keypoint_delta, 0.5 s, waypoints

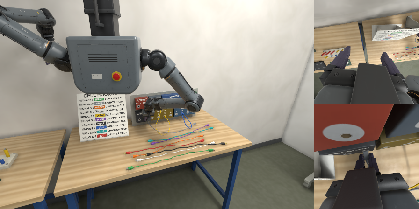R -90 628 1219, -16 85 49, 95 0 32, 17. L -682 142 1105, 2 99 10, 100 -2 0, 94. Base. Camera 714, 0 38 93, 100 0 0

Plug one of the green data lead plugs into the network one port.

R503490492493500497509500503 L500500500 B500500500
